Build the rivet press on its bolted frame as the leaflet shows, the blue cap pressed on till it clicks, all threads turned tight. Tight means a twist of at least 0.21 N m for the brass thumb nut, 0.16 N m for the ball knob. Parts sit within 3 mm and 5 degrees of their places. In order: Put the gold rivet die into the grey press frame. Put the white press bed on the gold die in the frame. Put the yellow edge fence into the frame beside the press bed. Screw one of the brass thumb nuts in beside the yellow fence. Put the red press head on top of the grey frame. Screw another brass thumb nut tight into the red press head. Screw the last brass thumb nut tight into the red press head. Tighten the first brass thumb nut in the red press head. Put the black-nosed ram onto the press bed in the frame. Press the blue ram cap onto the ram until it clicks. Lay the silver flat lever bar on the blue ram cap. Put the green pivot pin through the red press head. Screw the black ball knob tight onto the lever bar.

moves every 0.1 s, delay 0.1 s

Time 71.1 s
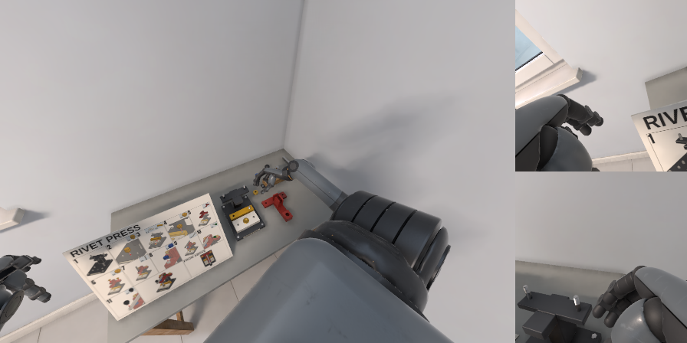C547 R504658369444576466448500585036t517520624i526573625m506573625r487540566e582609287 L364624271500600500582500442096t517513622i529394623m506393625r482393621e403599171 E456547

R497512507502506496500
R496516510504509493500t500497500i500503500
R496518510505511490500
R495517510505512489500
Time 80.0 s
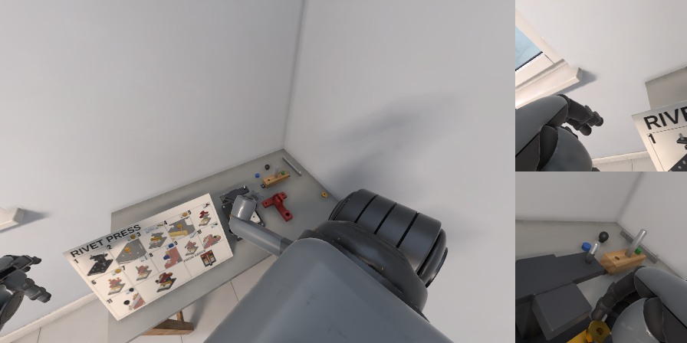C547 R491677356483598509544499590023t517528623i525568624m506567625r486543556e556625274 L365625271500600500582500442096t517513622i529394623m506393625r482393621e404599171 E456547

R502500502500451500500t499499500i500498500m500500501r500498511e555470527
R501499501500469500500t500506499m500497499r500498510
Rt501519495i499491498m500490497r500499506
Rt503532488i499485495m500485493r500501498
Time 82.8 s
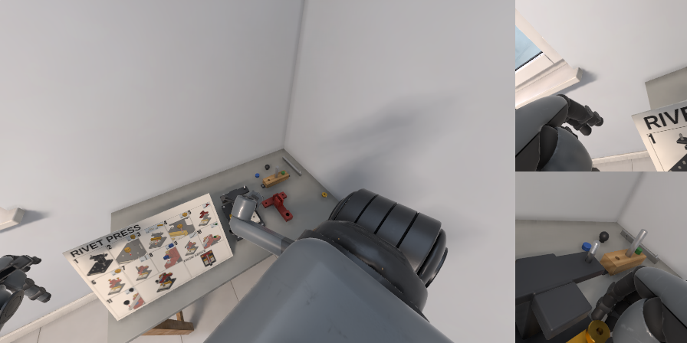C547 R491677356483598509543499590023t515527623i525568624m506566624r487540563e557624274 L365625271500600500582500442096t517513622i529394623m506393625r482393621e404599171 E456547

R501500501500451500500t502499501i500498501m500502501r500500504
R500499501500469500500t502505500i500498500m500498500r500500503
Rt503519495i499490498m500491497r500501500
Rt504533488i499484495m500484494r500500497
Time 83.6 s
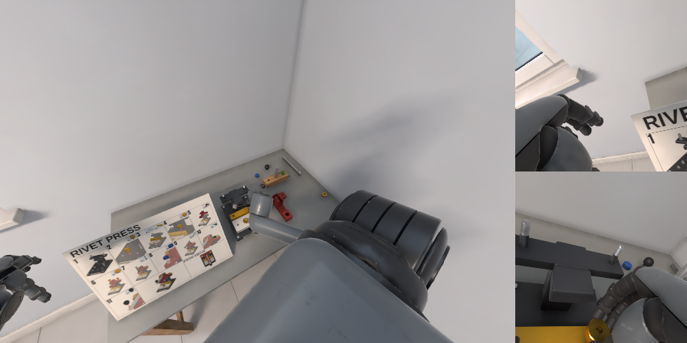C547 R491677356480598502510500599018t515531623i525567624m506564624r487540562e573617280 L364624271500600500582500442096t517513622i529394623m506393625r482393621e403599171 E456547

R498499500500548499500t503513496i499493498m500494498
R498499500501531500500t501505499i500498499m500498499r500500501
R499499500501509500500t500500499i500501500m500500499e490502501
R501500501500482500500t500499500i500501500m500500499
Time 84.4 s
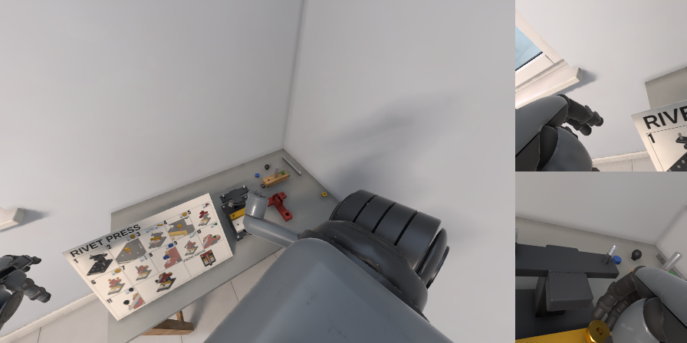C547 R491676356481598502506499600025t515527623i526570625m506567624r487540562e569620278 L364624271500600500582500442096t517513622i529394623m506393625r482393621e403599171 E456547

Rt503518495i499491498m500492498r500500502
Rt504530489i499486495m500486494r500500497
R500499499500504500500t504531488i499485495m500487495r500500497
R500499499500522500500t504527490r500500497
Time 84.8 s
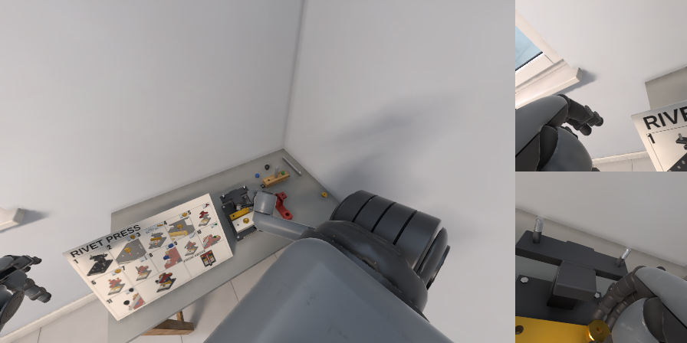C547 R491677356481598499489499599019t516530623i525567624m506565623r487540564e577614283 L365625271500600500582500442096t517513622i529394623m506393625r482393621e404599171 E456547

R499499500500541500500t504522492i499487496m500490496r500500497
R498499500500550500500t503516495i499491497m500494498e444527478
R498499499501548500500t503513497i500494499m500496499
R498499500501531500500t501505499i500498500m500498500r500500501
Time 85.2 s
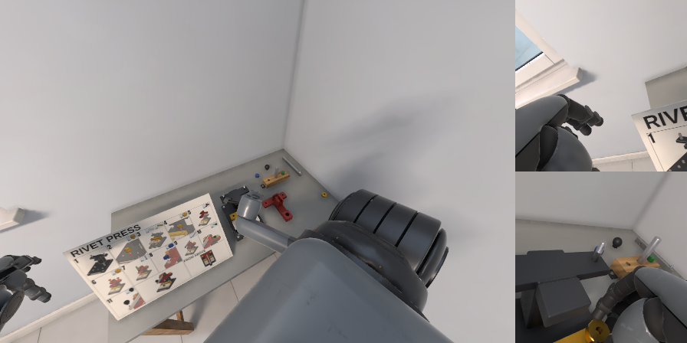C547 R491677356483598509546500589019t515530623i525567624m506565624r487540561e561623275 L365625271500600500582500442096t517513622i529394623m506393625r482393621e403599171 E456547

R499499500500509500500t501500500i500501500m500500499r500500502
R501500501500481500500t500499500
R502500502500459500500t501499499i500502499m500501499e550485512
R502500502500450500500t500498500i500502500m500502500
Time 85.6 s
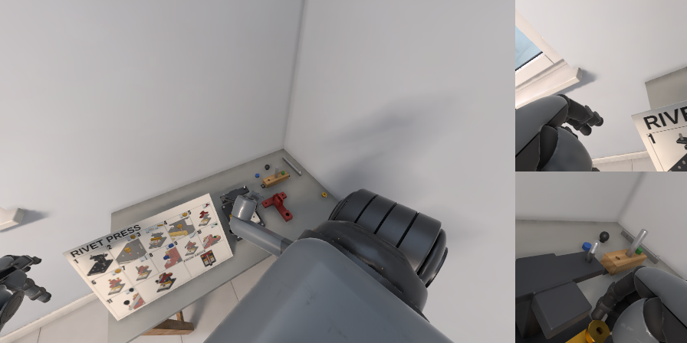C547 R491677356483598509543500590023t515528623i525568624m506566623r487540562e556625273 L365625271500600500582500442096t517513622i529394623m506393625r482393621e404599171 E456547

R501500501500451500500t501500500i500498500m500503501r500500504e554470528
R501499500500469500500t501499500
Ri500496500
Rt501505499i500498500m500498500
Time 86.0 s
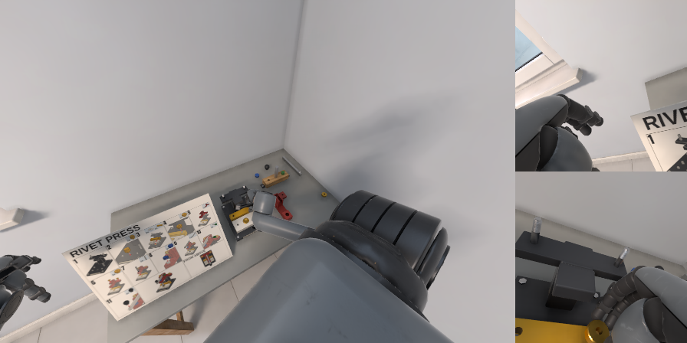C547 R491677356481598498489499599026t516526623i525568625m506569624r487540566e576614282 L364624271500600500582500442096t517513622i529394623m506393625r482393621e403599170 E456547

Rt502519495i499492498m500492497r500500498
R500500500t504531488i499485495m500486494r500500497
Rt503526490i499486495m500488495
Rt503521493i499487496m500490497r500500497
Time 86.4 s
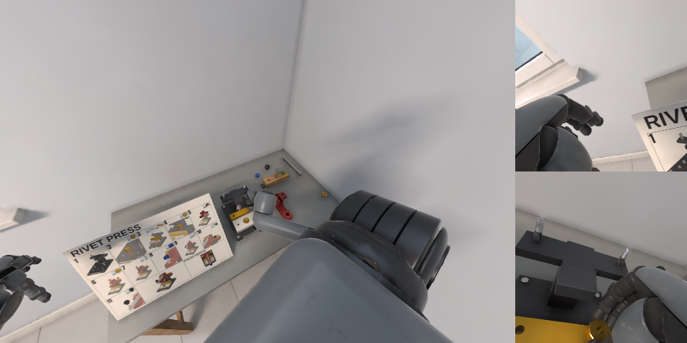C547 R491677356481598498489499599019t516531622i525567624m506566623r487540564e577614283 L365624271500600500582500442096t517513622i529394623m506393625r482393621e403599171 E456547

Rt503522492r500500497
R500500500500511500500t504526490i499486496m500489496
R500500500500532500500t503520493i499490497m500492497r500500497
R499500500500547500500t503518494m500493497e449528475
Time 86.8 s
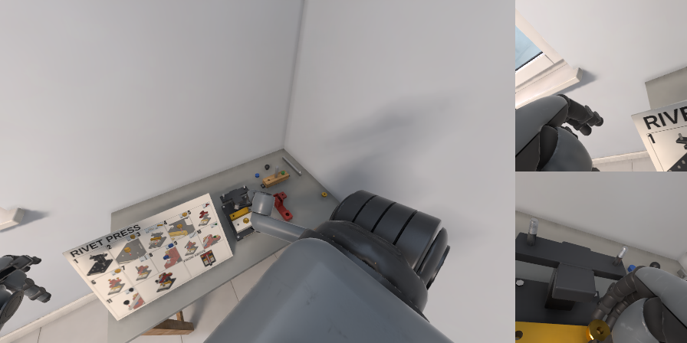C547 R491677356481598501501500600019t516531623i525566624m506565623r487540561e575616281 L364624271500600500582500442096t517513622i529394623m506393625r482393621e403599171 E456547

R498500499500551500500t503519494r500501497
R499500499501540500500t501510497i500495499m500496499r500500499e456513496
R500500500501520499500t500501500i500499500m500499500r500500502
R501500501500494499500t500499500i500501500m500501500
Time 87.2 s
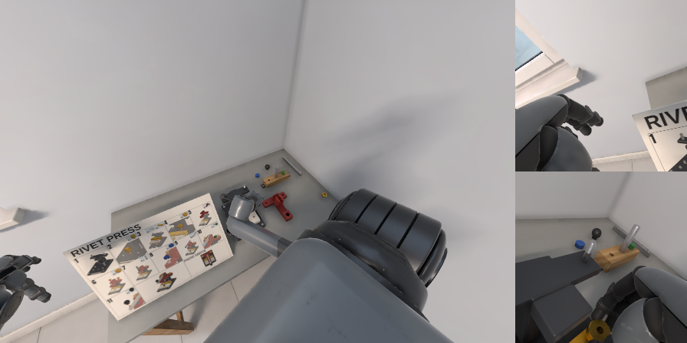C547 R491677356485598512560499580020t516530623i525567624m506566624r487541558e555625274 L365625271500600500582500442096t517513622i529394623m506393625r482393621e404599171 E456547

R502500501499469500500t500499500i500502500
R502500501500453500500t500499500i500502500m500502500e556479516
R502500501500447500500t500499500i500503500m500503500
R502500501500458500500i500498500m500502501r500500506
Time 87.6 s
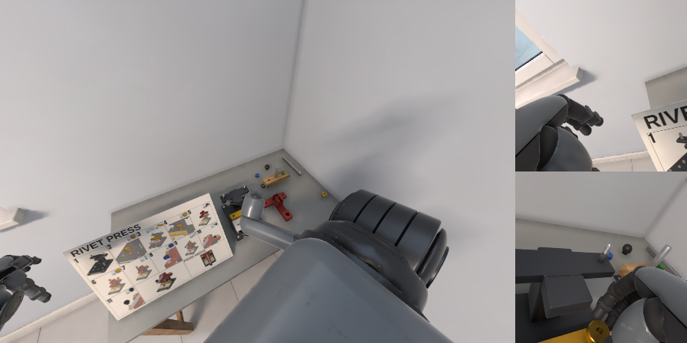C547 R491677356482598502507499600025t516527623i526569624m506568624r487541561e572617281 L364624271500600500582500442096t517513622i529394623m506393625r482393621e403599171 E456547

R500500500500480501500t501513497i499493499m500495499r500500505
Rt503527491i499486497m500487496r500500501
R499499499t505537484i499482494m500482493r500500497
R499499500500511500500t505533485m500487494e490507494
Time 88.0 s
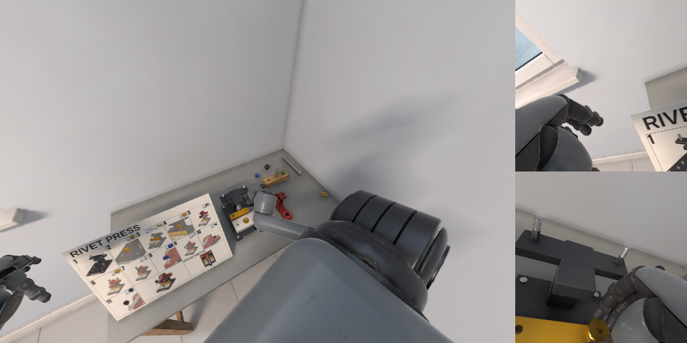C547 R491677356481598499489499599019t516531623i525567624m506565623r487540564e577614283 L364624271500600500582500442096t517513622i529394623m506393625r482393621e403599171 E456547

R499499500500532500500t506530487m500487495r500500497
R498499500500546500500t505524491i499486496m500491497r500500497e450528476
R497499500500551500500i499487496m500492497
R497499500501540500500t503513496i499494498m500496498r500500499
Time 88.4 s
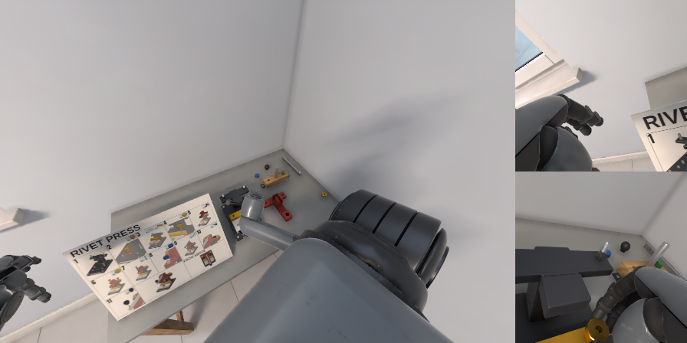C547 R491677356482598507537500593018t515531623i525567624m506564623r487540560e565621277 L364624271500600500582500442096t517513622i529394623m506393625r482393621e403599171 E456547

R498499501501521500500t500501500i500501500m500500499r500500502
R500499502500495500500t500499500m500500499
R501499502500469500500t500499500i500501500m500500499e539489510
R502499502500453500500t501499499i500502500m500501500
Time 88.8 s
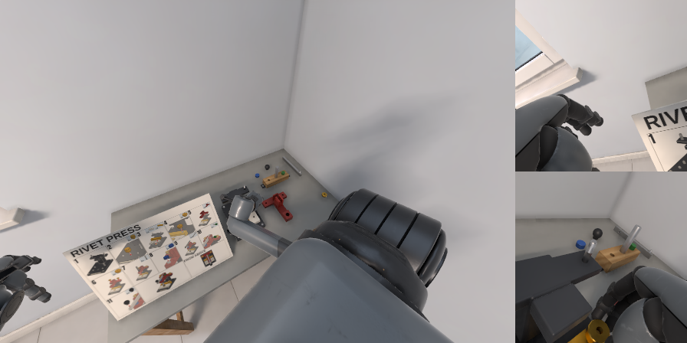C547 R491677356484598510551500586022t514528623i525568624m506565623r487540561e554625274 L365625271500600500582500442096t517513622i529394623m506393625r482393621e404599171 E456547

R501500502500447500500t500499499i500503500m500502500e559470525
R501500501500459500500t502499501i500496501m500503502r500500505
R501500500500480500500t502498501i500496500
Rt502498501i500495500m500502501
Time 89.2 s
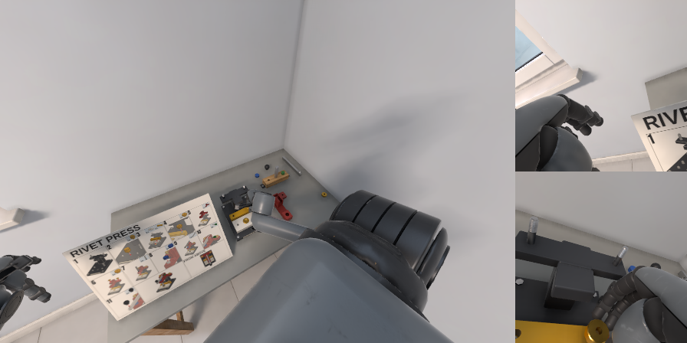C547 R491677356481598499490499600026t515526623i525569625m506568624r487540564e575615283 L364624271500600500582500442096t517513622i529394623m506393625r482393621e403599170 E456547

Rt501507499i500497499m500497499r500500501
R499499499500512500500t502517496i499493498m500492498r500500497
R500500499500532501500t503526491i499488496m500488496e468522479
R499500499500546501500t503521493m500491497
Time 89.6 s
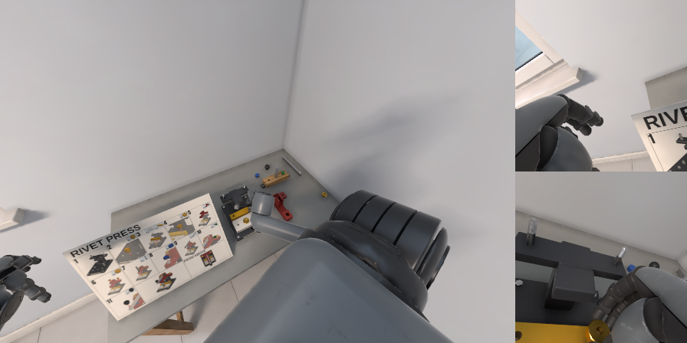C547 R491677356481598501502500600021t516529623i525567625m506565624r487540565e575615282 L364624271500600500582500442096t517513622i529394623m506393625r482393621e403599171 E456547

R498499499500551500500t502518494i499490497m500493497r500500497
R498499499500540499500t501509498i500495499m500497499r500500499
R499499500500520499500t501500500i500500501m500500501r500500501
R501499501500494500500t501498500i500501500m500501500e509498504
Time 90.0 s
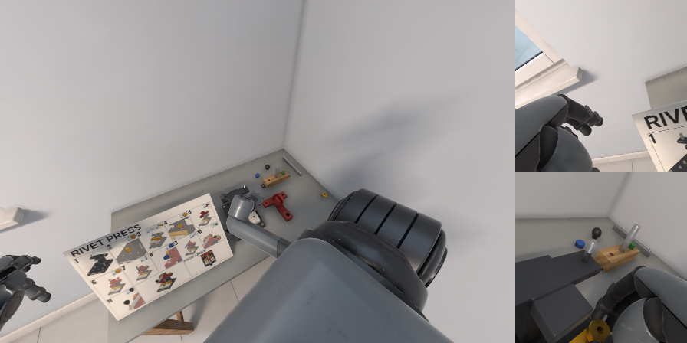C547 R491677356485598512560500580020t515530623i525567625m506566624r487540562e554625273 L365625271501600500582500442096t517513622i529394623m506393625r482393621e404599171 E456547

R502500501500468500500t501498500i500501500
R502500501500453500500t500498500i500502499m500502499e556479516
R502500501500448500500i500502500m500502500
R501500501500459500500t501508499i500495499m500497500r500500502
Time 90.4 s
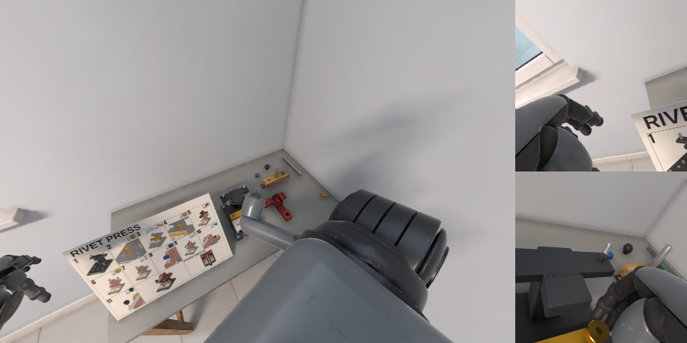C547 R491677356481598503516500599025t516527623i526569625m506567623r487540564e565621277 L364624271500600500582500442096t517513622i529394623m506393625r482393621e403599171 E456547

R500499501500480500500t502520495i499488498m500491498r500500499
Rt504531488i499482495m500485495r500500497
Rt503527490i499485496m500489496r500500497
R499499500500512501500t504524492i499486496m500491497r500500497e491507493
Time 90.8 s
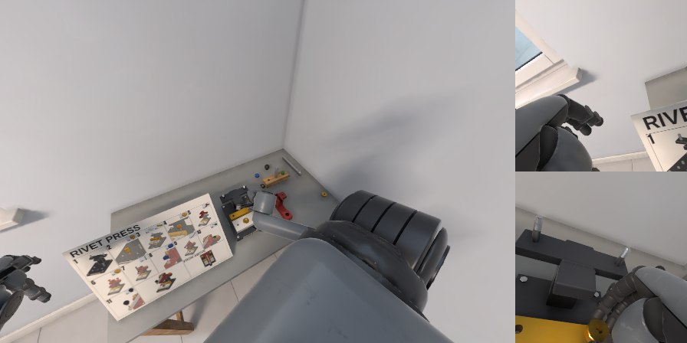C547 R491677356482598498489500599018t516531623i525567625m506564623r487540563e576614283 L364624271500600500582500442096t517513622i529394623m506393625r482393621e403599171 E456547

R499499499500532501500t504522492r500500497
R498499499500546500500t504521493i499488496m500492497
R497499499501551500500t504516495i499490497m500495498r500501497e440525481
R497499499501541500500t502508498i500495499m500498499r500500499
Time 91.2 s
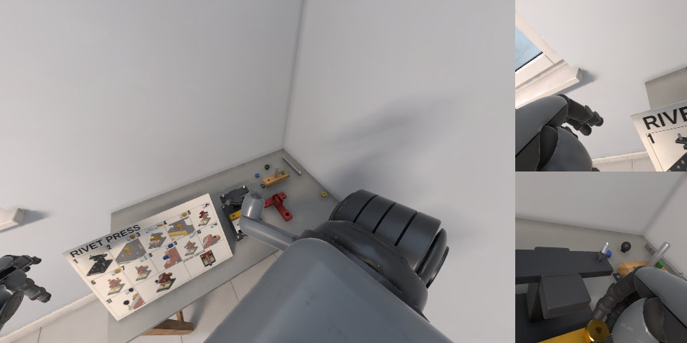C547 R491677356482598507537500593019t515530623i525566625m506564624r487540559e564622276 L364624271500600500582500442096t517513622i529394623m506393625r482393621e403599171 E456547

R498499500500521500500t501500500i500500501m500499500r500500502
R500499501500495500500t500499500i500501500m500500499
R501500502500469499500t500499500i500501500m500501500e537489508
R501500502500453499500t500499500i500502500m500502500
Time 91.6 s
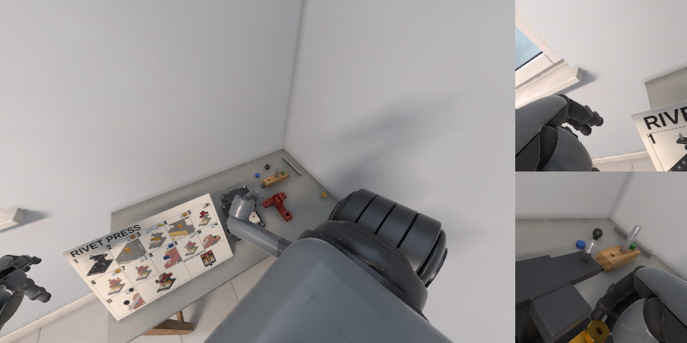C547 R491677356484598510551500586022t515528623i525568625m506565624r487541561e554625273 L365625271500600500582500442096t517513622i529394623m506393625r482393621e404599171 E456547

R501500501500448500500t500498500i500503500m500503500e559471525
R501500500500459501500t502504499i500497499m500500501r500500506
R501499500500480501500t503514497i499491498m500495499r500500504
Rt504524493i499486497m500489497r500500501
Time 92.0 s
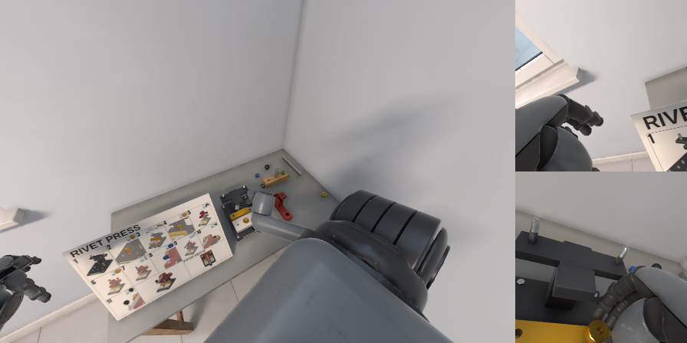C547 R491677356481598499490499599024t516528623i525568625m506567624r487540564e575615282 L364624271500600500582500442096t517513622i529394623m506393625r482393621e403599170 E456547

R500500500t504532488i499482495m500485494r500500497
R500500500500513500500t504528489i499484495m500487495
R499500500500533500500t504524492i499486496m500489496r500500497
R498500499500546500500t504516495i499490497m500494498r500500497e449527476
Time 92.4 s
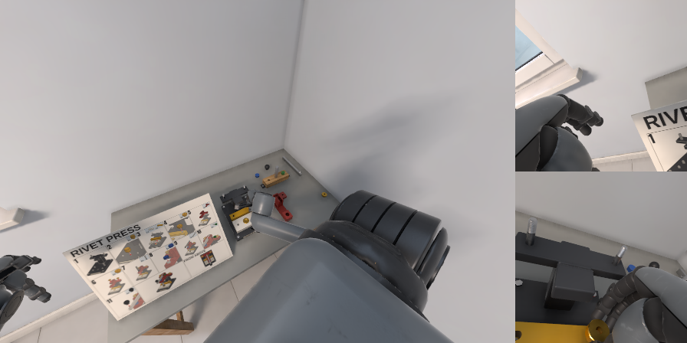C547 R491677356481598501502499600018t515531623i525567625m506564624r487540562e575616281 L364624271500600500582500442096t517513622i529394623m506393625r482393621e403599171 E456547

R498500499500551500500t504513496i499492498m500496498
R498500499500541500500t502507498i500496499m500498499r500500499e452515493
R499500500500521500500t500501500i500499500m500499500r500500502
R500500501500495500500t500499500i500501500m500499500e510498507
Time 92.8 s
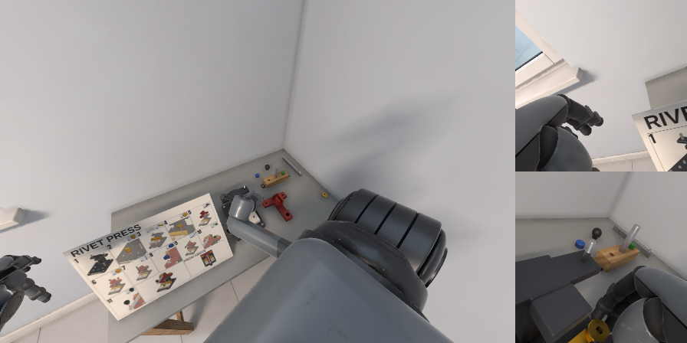C547 R491677356484598512560500580021t515530623i525567625m506566624r487540560e554625273 L365625271500600500582500442096t517513622i529394623m506393625r482393621e404599171 E456547

R501500501500469499500t500499500m500501500e541488512
R502500501500453499500t500499500i500502500m500502500
R502500502500448500500t500498500i500503500m500503500e558470524
R501500501500459500500t502504500i500497500m500499500r500500505
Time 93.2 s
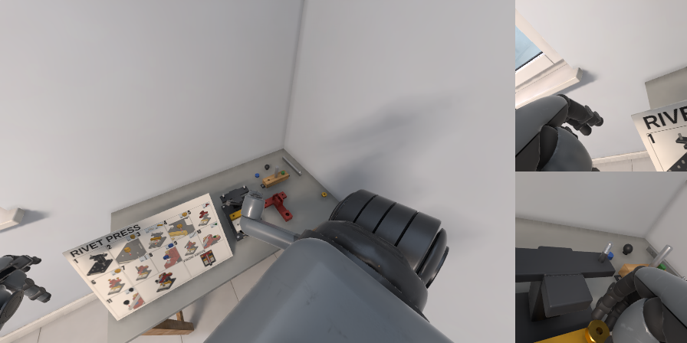C547 R491677356482598504516499599025t515527623i525569625m506567624r487540562e566621278 L364624271500600500582500442096t517513622i529394623m506393625r482393621e403599171 E456547

R501500500500480500500t503513497i499492498m500494498r500500503
R500499500t504523493i499486496m500488496r500501500
Rt504528489i499485495m500487495r500500497
Rt503524491i499487496m500490496r500500497
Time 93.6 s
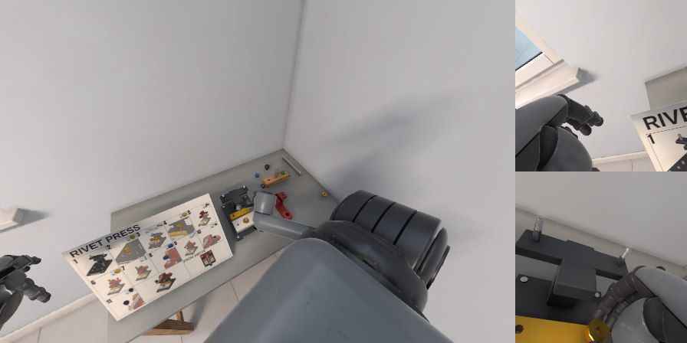C547 R491677356481598499489499599019t516530623i525567624m506565624r487541564e577613284 L365624271500600500582500442096t517513622i529394623m506393625r482393621e403599170 E456547

R500499500500500501500t503521493i499488497m500491497r500500497
Rt503514496i499492498m500494498r500500497
Rt502511497i499493499m500495499
R500499500500512500500t502509498i500495499m500497499r500501497
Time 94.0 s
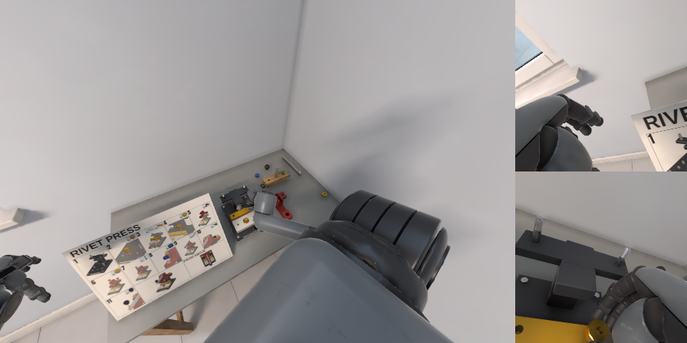C547 R491677356481598499489499599019t516530623i525567625m506565624r487541560e577613284 L364624271500600500582500442096t517513622i529394623m506393625r482393621e403599171 E456547

R499500499500532500500t501508498
R498500499500546500500t501507499i500496499m500498500r500501498e450528476
R498499499500551500500r500501499
R498499499500541500500t501504499i500498499m500499499
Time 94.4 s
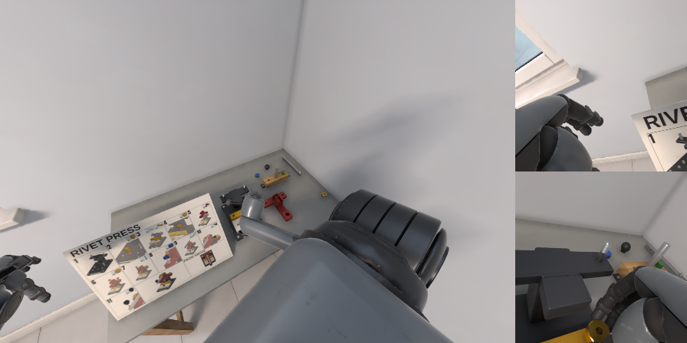C547 R491677356482598509547500588021t515529624i525567625m506565625r487542557e559624275 L364624271500600500582500442096t517513622i529394623m506393625r482393621e403599171 E456547

R499500499500520499500t501501500i500500501m500500499r500500501
R500500500500494499500t501499500i500501500m500500499
R501500501500469500500t501498500i500501500m500501500e539488509
R502500501500453500500t500498500i500502499m500502500
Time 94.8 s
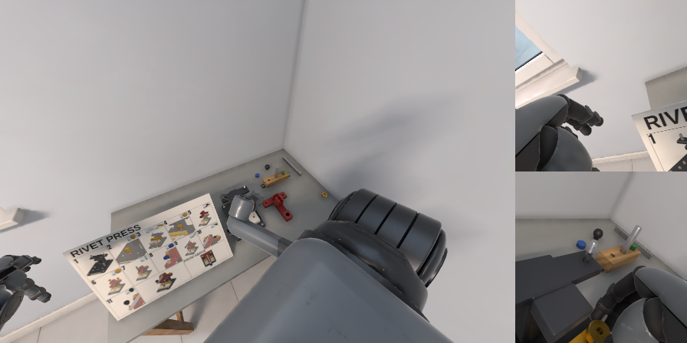C547 R491677356484598510551499586023t516528624i525568625m506566624r487542558e555625274 L365625271500600500582500442096t517513622i529394623m506393625r482393621e404599171 E456547

R502500501500448500500t500497500i500503500m500503500e559470525
R501500501500459500500t501505499i500496499m500499500r500498508
R501500500500480500500t502515496i499491498m500494498r500498506
Rt501503500i500498500m500499501r500499507
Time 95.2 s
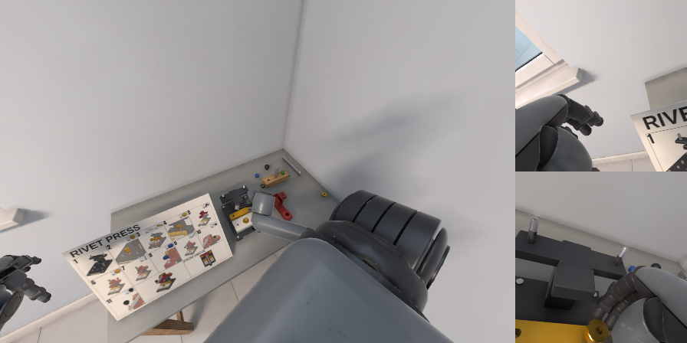C547 R491677356481598499490499599024t516527623i525568625m506568624r487541562e575615283 L364624271500600500582500442096t517513622i529394623m506393625r482393621e403599170 E456547

Rt501504499i500498500m500499500
R499499500500512501500t502515496i499492498m500495499r500501500
R499500500500532501500t503527490i499485495m500489495r500500497
R499500499500546500500i499486496e450528476
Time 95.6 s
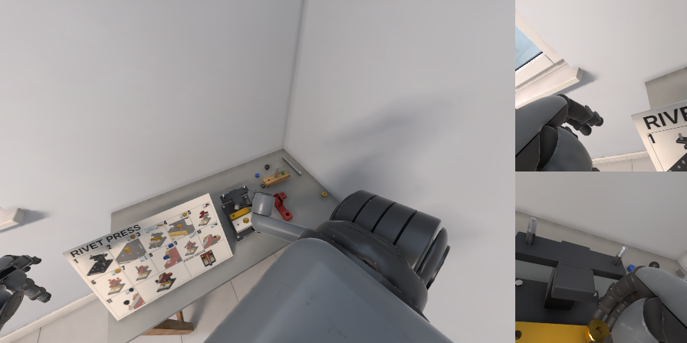C547 R491677356480598501502499600020t516529623i525567625m506565624r487541565e575615282 L364624271500600500582500442096t517513622i529394623m506393625r482393621e403599171 E456547

R498499499500551500500t504524492m500491497r500500497
R498499499500541500500t502512497i500494499m500496499r500501500
R499499500500520499500t501500500i500501500m500500501r500500502
R500499501500494499500t501498500i500501500m500501500r500500502
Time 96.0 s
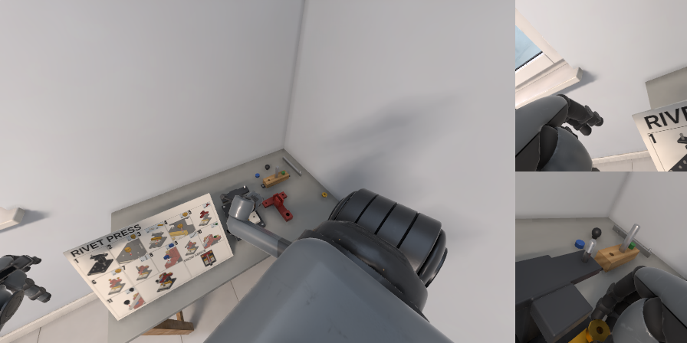C547 R491677356484598512560500580020t515530623i525567625m506566624r487541563e554625274 L365625271501600500582500442096t517513622i529394623m506393625r482393621e404599171 E456547

R501500501500468500500t501498500i500502500e539488509
R502500501500453500500t501498500i500502500m500502500
R502500501500448500500t500498500i500502500m500502500e559471525
R501500501500459500500t501501500i500499500m500500501r500500502
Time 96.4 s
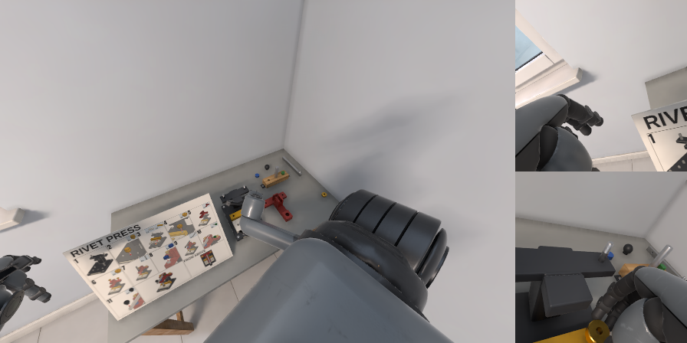C547 R491677356482598504516499599025t516527623i526569625m506567624r487541564e565621277 L364625271500600500582500442096t517513622i529394623m506393625r482393621e403599171 E456547

R501500500500480501500t502512497i499493498m500494498r500500501
Rt501502500i500498500m500498500r500500502
Rt501504499i500498499m500498499
R499499500500512500500t502516496i499492498m500493498r500500499
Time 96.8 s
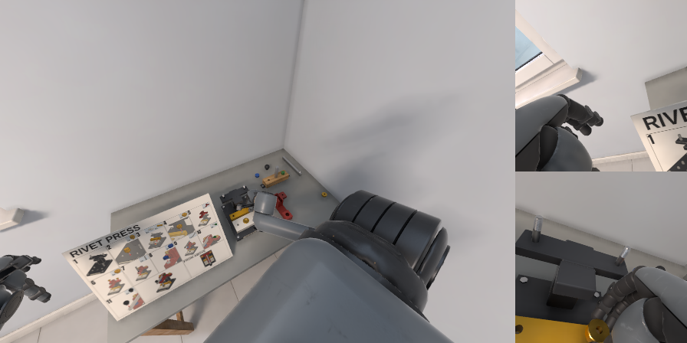C547 R491677356481598499489499599022t516528623i525568624m506566624r487541566e577614283 L365624271500600500582500442096t517513622i529394623m506393625r482393621e403599171 E456547

R499500499500532500500t504528490i499485496m500487495r500500497
R498499499500546500500t504530488i499484495m500486494e450527476
R497499499500551500500t504528489i499485496m500488495r500500497
R497499500500541500500t502514496i499492498m500494498r500500499
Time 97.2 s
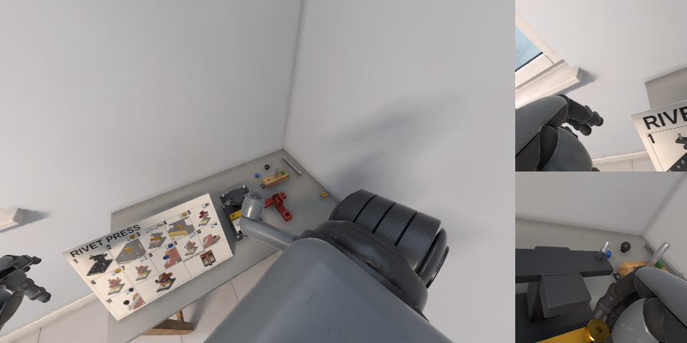C547 R491677356482598507537500593018t515531623i525567624m506563624r487541564e565622276 L364624271500600500582500442096t517513622i529394623m506393625r482393621e403599171 E456547

R498499500500521500500t501499500i500501500m500501500r500500502
R500499501500495500500t501498500i500501500m500501500
R501500502500469500500t502498500i500502500m500501500r500500502e539489509
R501500502500453500500t501498500i500502500m500502500
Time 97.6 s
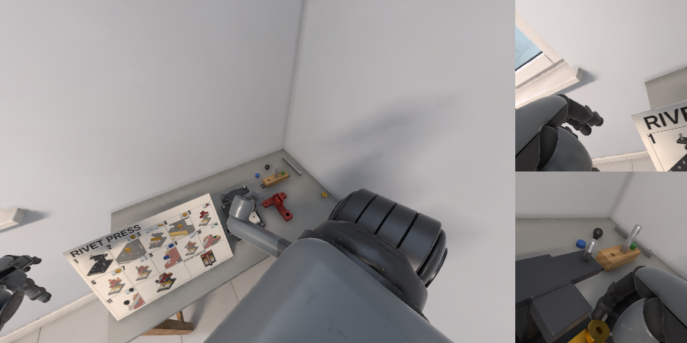C547 R491677356483598510551500586023t515528623i525568624m506566624r487541565e554625273 L365625271500600500582500442096t517513622i529394623m506393625r482393621e404599171 E456547

R501500501500448500500t501498500i500503500m500502500e559471525
R501499501500459500500t501500500i500498500m500501500r500500502
R501499500500480500500t502512498i499494499m500494499r500500501
Rt503526492i499486497m500487496r500500498
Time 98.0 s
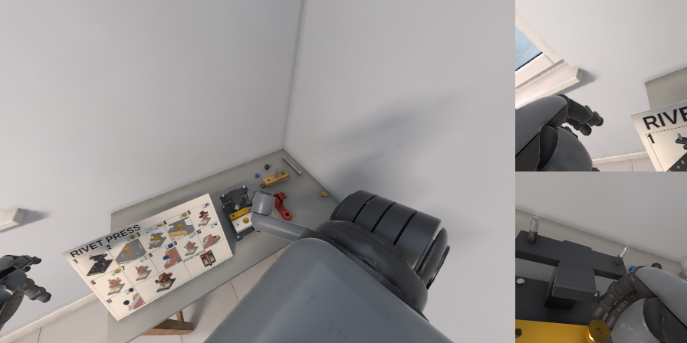C547 R491677356481598498489500599023t517528623i525568624m506567624r487541566e576614283 L364624271500600500582500442096t517513622i529394623m506393625r482393621e403599170 E456547

Rt505536484i499482494m500482492
R499500500500513501500t504532486m500484493r500500497
R499500500500533501500t504529488i499483495m500485494r500500497
R498499500500546500500t505526490i499485496m500488495e449528476
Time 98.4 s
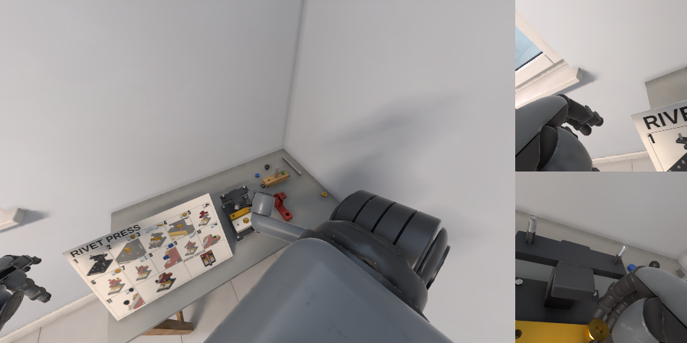C547 R491677356480598502510500599018t515531623i525567624m506564623r487541563e570619278 L364624271500600500582500442096t517513622i529394623m506393625r482393621e403599171 E456547

R498500500500551500500t505523492i499488497m500490496r500500497
R498500500501541500500t502512496i500494498m500495498r500500499
R498499500501521499500t500501500i500501500m500499500r500500502
R500500501500495499500t500499500m500501500r500500502
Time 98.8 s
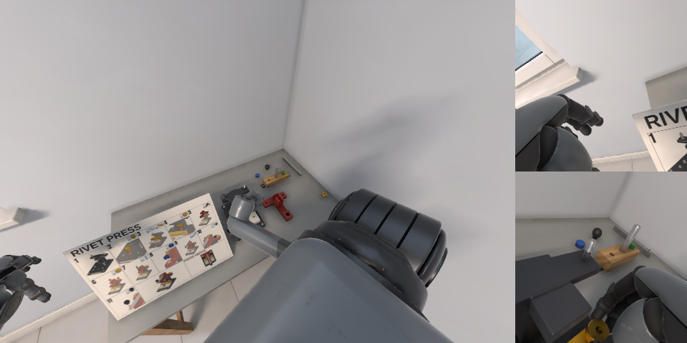C547 R491677356484598512560499580019t515530623i525567624m506565624r487541560e554625273 L365625271500600500582500442096t517513622i529394623m506393625r482393621e404599171 E456547

R501500502500469500500i500501500m500501500e539489509
R501500502500453500500t501499500i500502500m500502500
R501500502500448500500t500499500i500503500m500502500e559471526
R501500501500459500500t501500500i500498500r500500504
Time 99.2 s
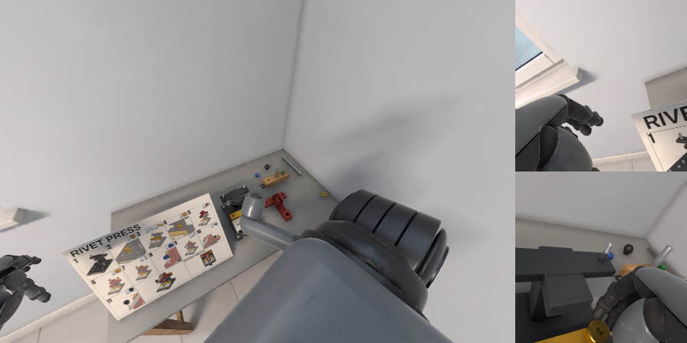C547 R491677356481598504516499599024t515528623i526569624m506567624r487541562e565621277 L364624271500600500582500442096t517513622i529394623m506393625r482393621e403599171 E456547

R501499500500480500500t502511498i500494499m500495499r500500503
Rt504525492i499487497m500488496r500500501
Rt505536485i499483494m500483493r500500497
R500500500500513501500t505532487
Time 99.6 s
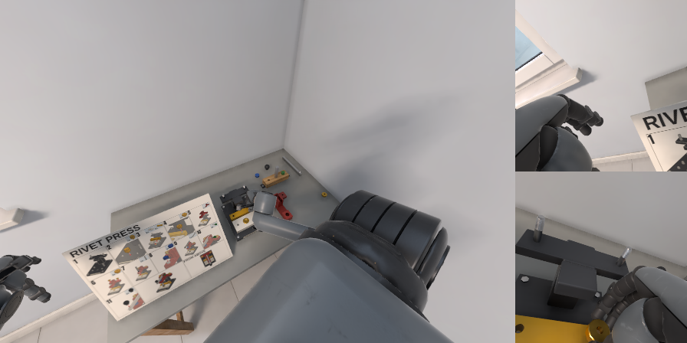C547 R491677356481598499488499599019t516531623i525568624m506566624r487541564e577614283 L365624271500600500582500442096t517513622i529394623m506393625r482393621e403599171 E456547

R499500500500533501500t505528488i499484495m500486494r500500497
R498499499500546500500t505526490i499486496m500488496r500500497e449527476
R498499499500551500500t505522492i499489497m500491497
R498499500500541500500t502512497i500494499m500495499r500500499e455514496
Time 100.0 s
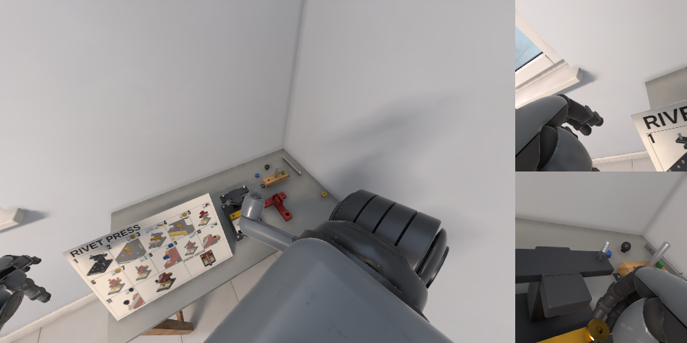C547 R491677356482598507537500593018t515531623i525567624m506564624r487541561e564622276 L364624271500600500582500442096t517513622i529394623m506393625r482393621e403599171 E456547

R499499500500521499500t500501500i500499500m500499500r500500502
R500499501501495499500t500499500i500501500m500500499
R501500502500469500500t500499500m500501499e538488508
R502500502500453500500t500499499i500502499m500502499
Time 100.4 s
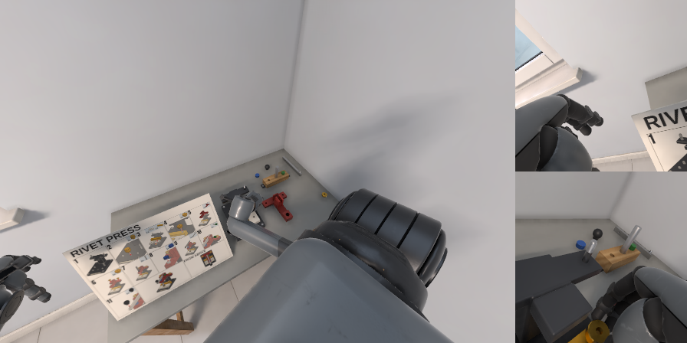C547 R491677356483598509543499590023t515528623i525568624m506566624r487541562e560623276 L365625271500600500582500442096t517513622i529394623m506393625r482393621e404599171 E456547

R502500501500448500500t500499500i500503500m500502500e558470525
R501500501500459500500t502500500i500497500m500502501r500500505
R501500501500480500500t502499501i500498501m500502501
R500500500i500496501
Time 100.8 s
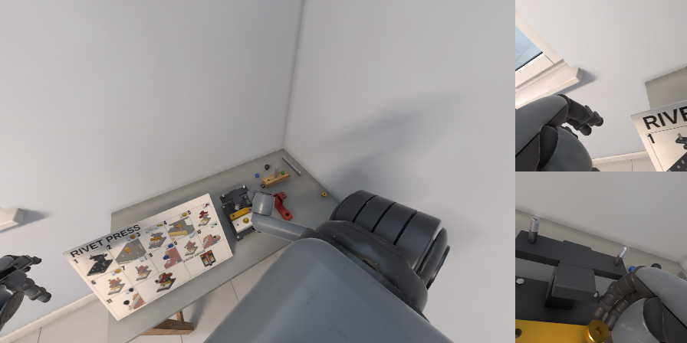C547 R491677356481598499490499599025t516527623i526569624m506568624r487540564e575615283 L364624271500600500582500442096t517513622i529394623m506393625r482393621e403599170 E456547

Rt501501500i500501500r500500501
Rt501513497i500495499m500495499r500500499
Rt502522493i499490497m500490497r500500497
Rt502523492i499489497m500489496
